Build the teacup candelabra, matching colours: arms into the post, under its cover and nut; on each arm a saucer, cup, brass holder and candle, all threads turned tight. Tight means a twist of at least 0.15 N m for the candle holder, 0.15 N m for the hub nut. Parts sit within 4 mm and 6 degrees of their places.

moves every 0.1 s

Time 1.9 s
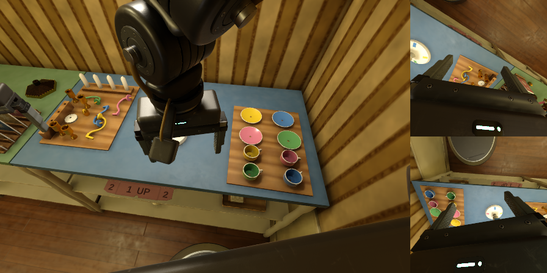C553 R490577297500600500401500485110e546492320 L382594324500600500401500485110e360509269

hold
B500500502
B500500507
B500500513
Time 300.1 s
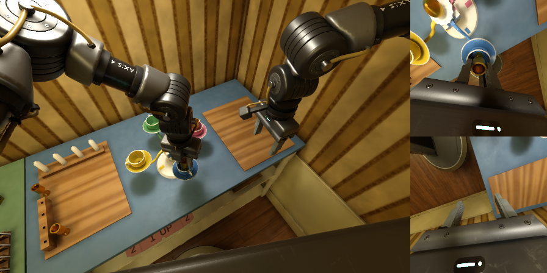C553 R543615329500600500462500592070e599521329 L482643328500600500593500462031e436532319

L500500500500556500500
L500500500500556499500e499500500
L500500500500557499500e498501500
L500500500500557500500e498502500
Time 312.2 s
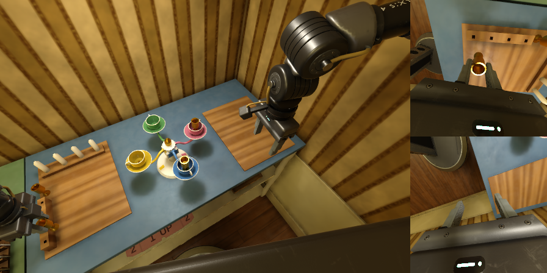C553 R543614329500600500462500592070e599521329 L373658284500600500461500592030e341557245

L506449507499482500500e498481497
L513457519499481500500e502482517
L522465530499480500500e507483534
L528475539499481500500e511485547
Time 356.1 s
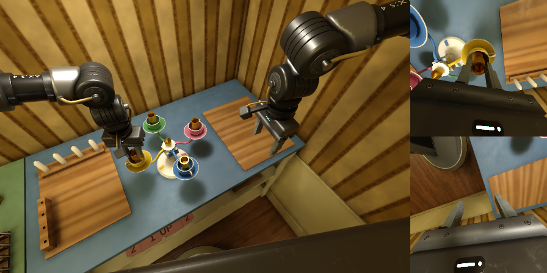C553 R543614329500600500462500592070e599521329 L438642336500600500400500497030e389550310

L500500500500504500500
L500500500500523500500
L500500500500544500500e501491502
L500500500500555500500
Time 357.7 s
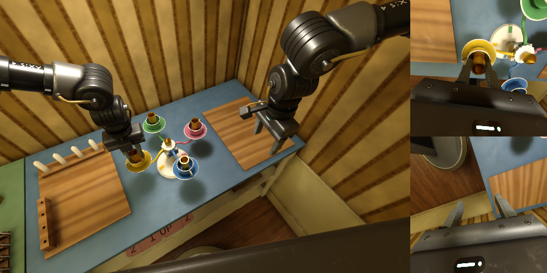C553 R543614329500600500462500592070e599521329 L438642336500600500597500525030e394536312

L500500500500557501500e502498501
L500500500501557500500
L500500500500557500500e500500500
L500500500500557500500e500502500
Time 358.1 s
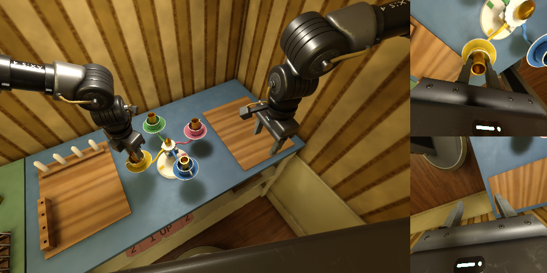C553 R543615329500600500462500592070e599521329 L438642336500600500583500444030e395536312

L500500500500557500500
L500500500500557500500e499502500
L500500499500556500500
L500500499500556500500
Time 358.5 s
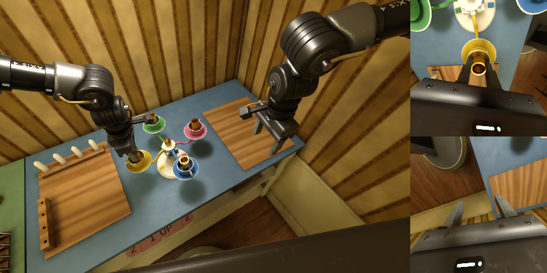C553 R543615329500600500462500592070e599521329 L438643336500600500515500401030e395536312

L500500499500557500500e500502500
L500500500500557500500
L499500500499557500500
L500500500499556501500
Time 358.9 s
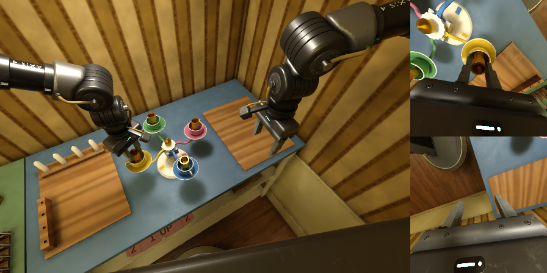C553 R543615329500600500462500592070e599521329 L438642336501600500437501422030e395535312

L500500500500553501500
L500500500500535501500
hold
hold
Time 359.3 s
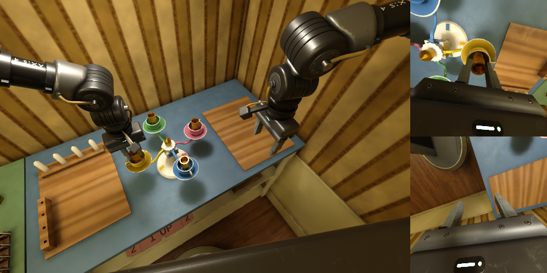C553 R543615329500600500462500592070e599521329 L438642336500600500411500454030e397532312

hold
L500500500500500500510
L500500500500500500509
hold
hold
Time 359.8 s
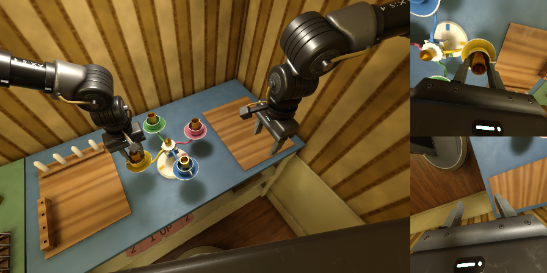C553 R543615329500600500462500592070e599521329 L438642336500600500411500454040e397533312

hold
hold
L499500499500488500500
L499500499500468500500
L500500500500453500500e495506499
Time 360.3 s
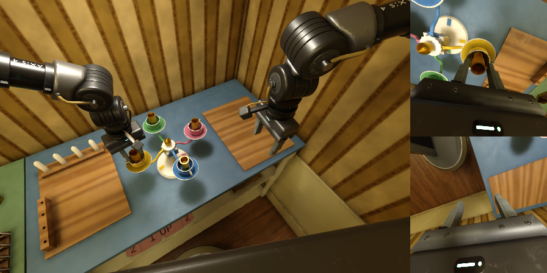C553 R543615329500600500462500592070e598521329 L438642336500600500423500436039e396534312

L500500500499448500500
L501500500500447500500
L500500500500447500500
L500500500500447500500
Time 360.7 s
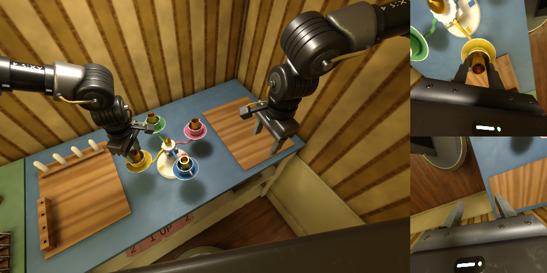C553 R543614329500600500462500592070e598521328 L438642336500600500489500401039e394537312

L500500500500446500500e496508499
L500500499500447500500
L500500499500447500500
L500500500500447500500
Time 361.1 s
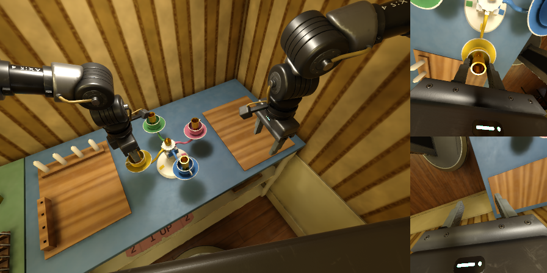C553 R543614329500600500462500592070e599520328 L438642336500600500562500422039e392541311

L500500500500447500500
L500500500500446500500e497508499
L500500500500447500500
L500500500500448500500
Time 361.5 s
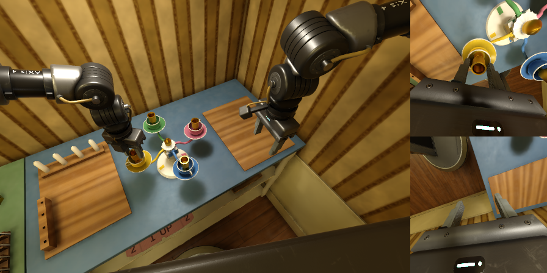C553 R543614329500600500462500592070e599521328 L438642336500600500599500488039e390545311

L500500500500447500500
L500500500500446500500e498506499
L500500500500446500500
L500500500500447500500e500499500
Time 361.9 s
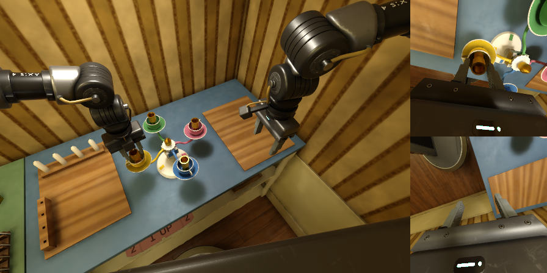C553 R543614329500600500462500592070e599521328 L438642336500600500579500561039e389548310

Re500500500 L500500499500447500500e501497500
L500500499500448500500
Re500500501 L501500500500448500500e500502500
L500500500500446500500e501497501
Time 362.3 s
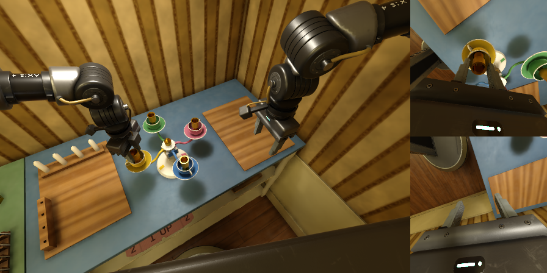C553 R543614329500600500462500592070e599521329 L438642336500600500513500599039e389549310

L500500500500447500500
L500500500500447500500e499504500
L500500500500447500500e501496501
L500499500500446499500
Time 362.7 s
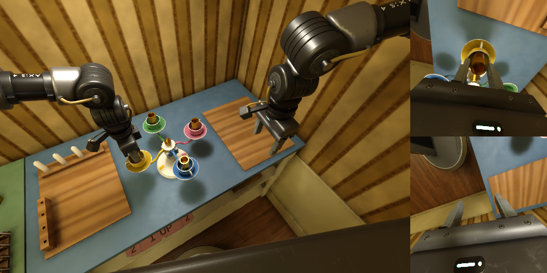C553 R543614329500600500462500592070e599521329 L438642336500600500439499580039e389548310

L500499499500447499500
Re500499500 L500500500500447500500e498507499
L499501500499448500500
L500500500500458500500
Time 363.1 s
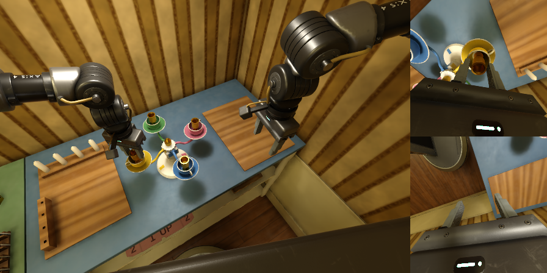C553 R543614329500600500462500592070e599521329 L438642336500600500401500514039e389551310

L500500500500479500500
hold
hold
L500500499500501500461
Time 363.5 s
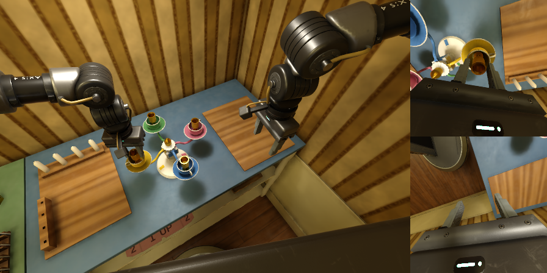C553 R543614329500600500462500592070e599521329 L438642336500600500400500496039e388552310

hold
hold
hold
L500500500500512500500
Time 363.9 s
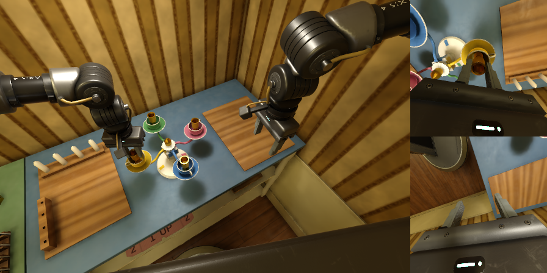C553 R543614329500600500462500592070e599521329 L438643336500600500400500496030e388552310

L500500500500534500500e502492502
L500500500500551500500
L500499500500556500500
L500499500500556500500
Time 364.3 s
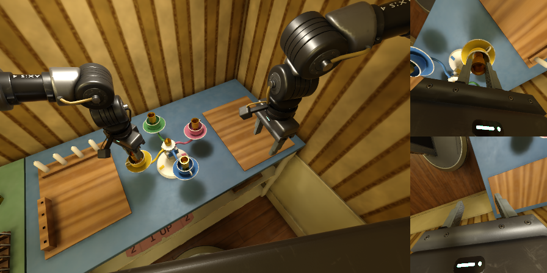C553 R543615329500600500462500592070e599521329 L438643336500600500417500556030e389549310

L500500500500557500500e505488502
L500500499500557500500
L501500500500557500500
L501500500500557500500
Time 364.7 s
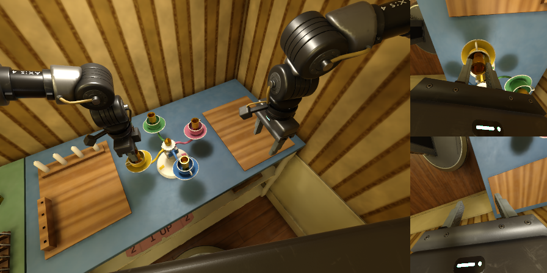C553 R543614329500600500462500592070e599521329 L438643336500600500486500599030e390545311

L500500500500557500500e506489502
L500500499500557500500
L500500499500557500500
L500500499500556501500
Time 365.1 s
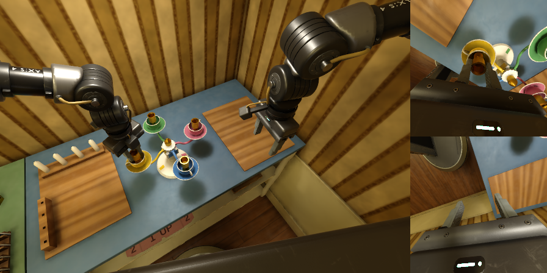C553 R543615329500600500462500592070e598521329 L438643336500600501563499577030e392541311

L500500499500557501500
L500500500499557501500e507487502
L500500500499557501500
L500500500500557501500
